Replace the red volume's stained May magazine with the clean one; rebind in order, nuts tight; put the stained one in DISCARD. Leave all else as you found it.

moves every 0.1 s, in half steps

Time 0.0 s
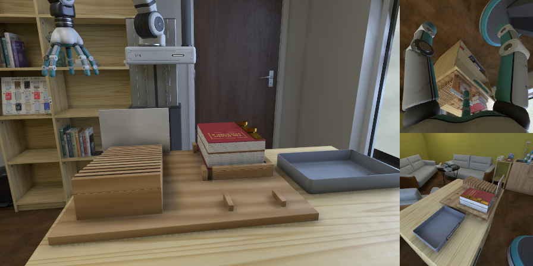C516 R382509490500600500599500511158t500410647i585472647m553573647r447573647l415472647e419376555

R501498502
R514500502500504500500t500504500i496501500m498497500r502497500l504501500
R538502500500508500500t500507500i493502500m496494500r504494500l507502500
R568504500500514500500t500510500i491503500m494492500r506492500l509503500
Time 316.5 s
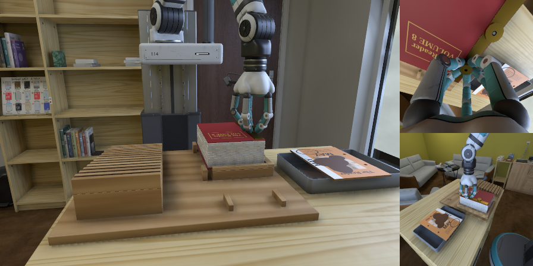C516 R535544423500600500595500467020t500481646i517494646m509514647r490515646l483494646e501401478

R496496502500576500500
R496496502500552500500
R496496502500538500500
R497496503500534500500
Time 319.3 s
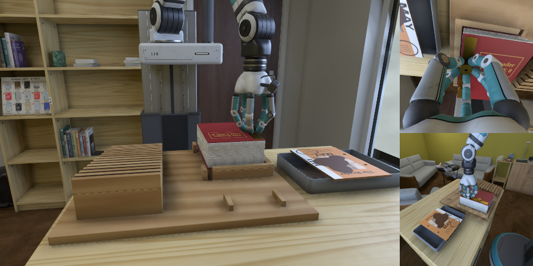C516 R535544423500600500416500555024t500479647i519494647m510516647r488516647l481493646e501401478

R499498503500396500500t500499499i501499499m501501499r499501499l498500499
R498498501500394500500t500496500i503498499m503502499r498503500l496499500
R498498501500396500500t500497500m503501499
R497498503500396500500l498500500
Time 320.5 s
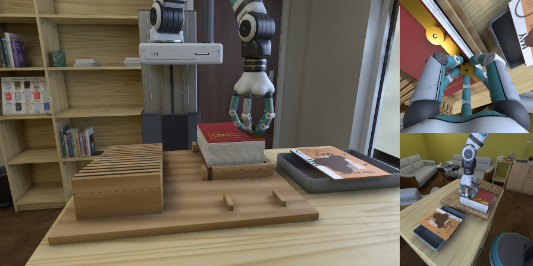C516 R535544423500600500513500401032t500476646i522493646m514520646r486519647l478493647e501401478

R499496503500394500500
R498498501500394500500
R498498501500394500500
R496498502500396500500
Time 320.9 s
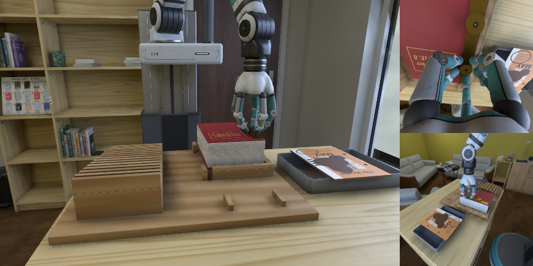C516 R535544423500600500586500449032t500476646i522493646m514520646r486519647l478493647e501401478

R497498503500396500500
R499498503500394500500
R498498501500394500500
R498498501499396498500
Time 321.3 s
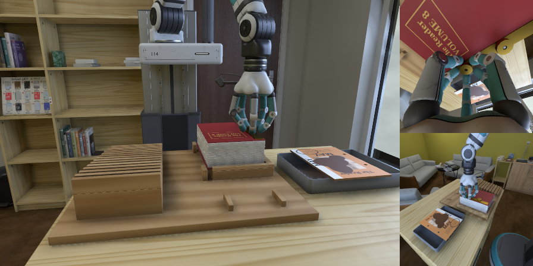C516 R535544423500600501599500516032t500476646i522493646m514520646r486519647l478493647e501401477

R496498502499396498500
R497498503498394501500
R499498503498394501500
R499498503500396500500
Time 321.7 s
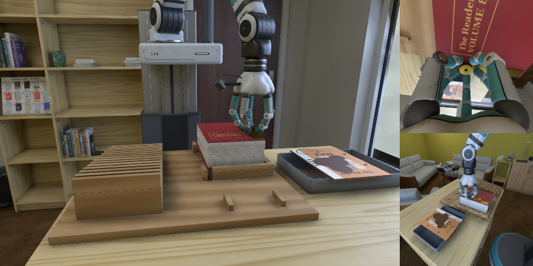C516 R535544423500600500558500582032t500476646i522493646m514520646r486519647l478493647e502401478

R496498502500396500500t500501501i499500501m499498500r501498500l503501500
R496498502500394500500t500504501i496501501m498496500r503496500l505502500
R498496501500404500500i496501500r503496500l505502500
R498496501500444500500t500506500i494502500m497496500r503495500l506502500
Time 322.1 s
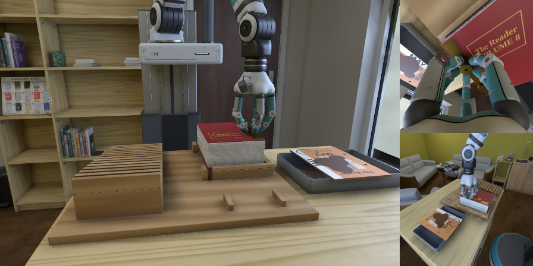C516 R535544423499600500475500597026t500479647i520493647m512517647r488517647l481494647e502401478

Rt500506500i494502500m497496500r503495500l501500500
R497498503499498498500t500502499i499500499m500499499r501499499l502501499
Rt500506496i493502495m496493496r505493495l509503495
Rt500510493i487504491m492488492r509488491l515506491
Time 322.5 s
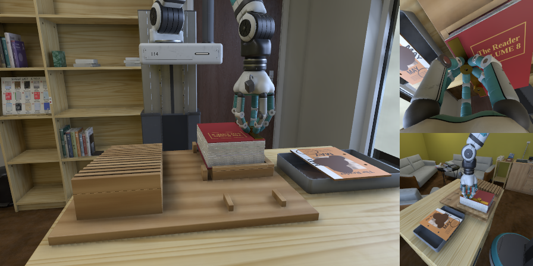C516 R535544423500600500467500594023t500480648i518494647m512516647r489515648l482493648e501401478

R498498501500510500500t500510495i488504493m493490494r508490493l514506492
R496498502500548500500i488504494m493490494
R496496502500586500500i489504494m494490494l512505494
R496496502500604500500i488504493r506489493l513504493
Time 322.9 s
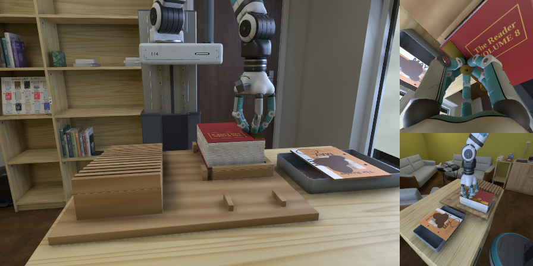C516 R535544423500600500491500600021t500481647i517494646m511515646r490515646l483495647e501401478

R497498503500606500500t500511494i486505492m492488492r508487492l516505491
R497498503500604500500t500512493i484506491m490486491r509485491l517505490
R497496503500604500500l517506490
R497496503500606500500m491487491
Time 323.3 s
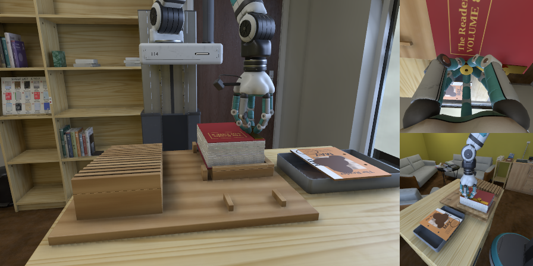C516 R535544423500600500572500569021t500481646i517494646m510515646r490515646l483494647e501401478

R497496503500606500500t500512494
R497496503500606500500
R497496503500606500500
R497496503500604500500
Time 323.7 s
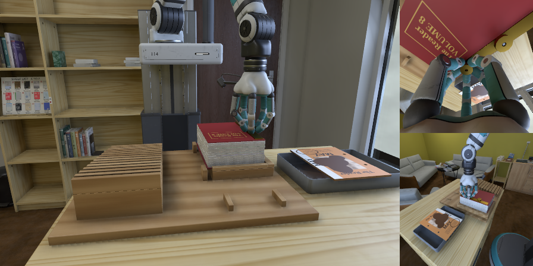C516 R535544423500600500600500496021t500481646i517494646m510515646r490515646l483494647e501401478

R497496503500604500500
R499496503499606498500
R499496503499606498500
R499496503502606499500
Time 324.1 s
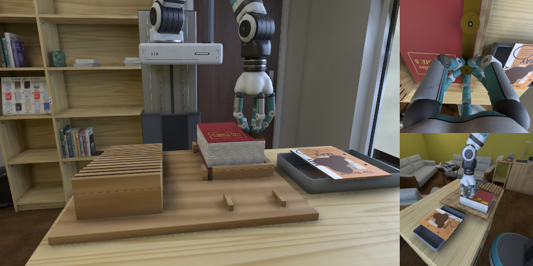C516 R535544423500600499567499426021t500482646i517494646m510516646r490515647l483494647e501401478

R499496503502604499500
R498496501500594500500i485506491m492486491r508485490
R499496503500568500500
R499496503500544500500
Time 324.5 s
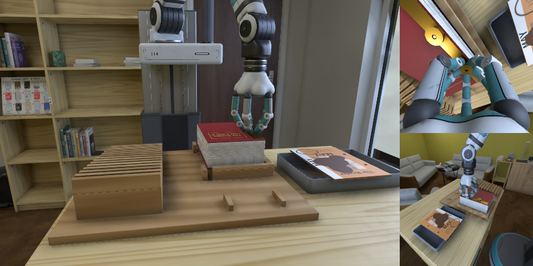C516 R535544423500600500507500400021t500482646i517495646m511516646r490515646l483494647e502401478

R498496501499534498500t500511494i486505492m493487492r507486491l515505491
R499496503499534498500t500510495i487505493m494488493r507487492l514505492
R499496503500534500500t500509495i489504494m495489494r506488493l512505493
R498496501500536500500t500509496
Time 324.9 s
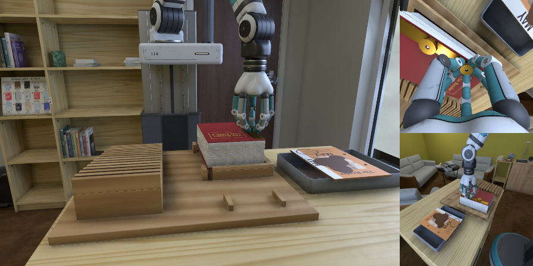C516 R535544423500600500483500401021t500482646i517495646m511516646r490515646l483494647e501401478

R498496501500560500500t500510495i487505493m493487493r507487492l514505492
R499496503500588500500t500511494i486505492m493487492r507486491l515506491
R499498503500578500500t500510495i488505493m493488493r506487493l513505493
R498496501500552500500t500511494i486505492m492487492r507486492l515506491
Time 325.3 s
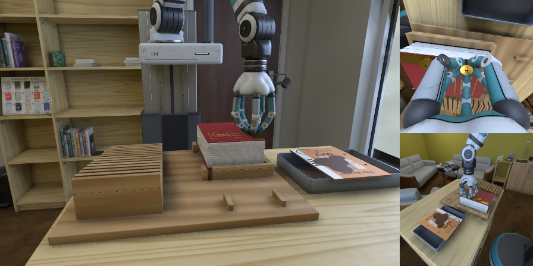C516 R535544423500600500434500425021t500481646i517494646m511515646r490515646l483495647e502401477

R498496501500538500500t500510495i487505493m493488493r507487493l514505493
R498498501498534501500t500508496i489504494m495490494r505489494l512504494
R498496501498534501500
R498496501499534498500t500509496m494489494r506488493l513505493
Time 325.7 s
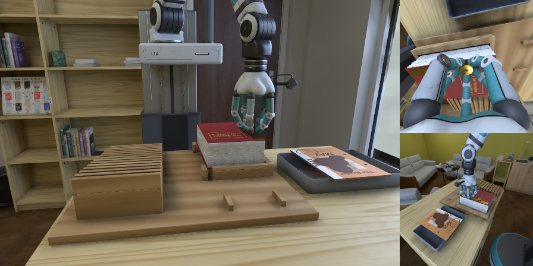C516 R535544423499600500416499446021t500481647i517494646m511516646r490515646l483494647e502401478

R498498501499548498500r505488494l512505493
R498496501500576500500r506488493l513505493
R498498501500584500500t500511494i486506492m493487492r507486491l515506491
R496498502500566500500t500512493i485506491m491485491r508484490l517506490
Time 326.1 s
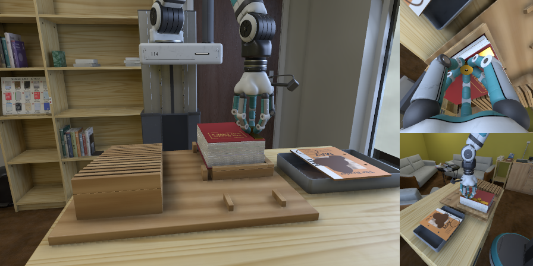C516 R535544423500600500400500493021t500481647i517494646m511515646r490515646l483494647e502402477

R496496502500544500500
R498496501500536500500r508485491
R498496501500534500500m492486491
R496496502500534500500
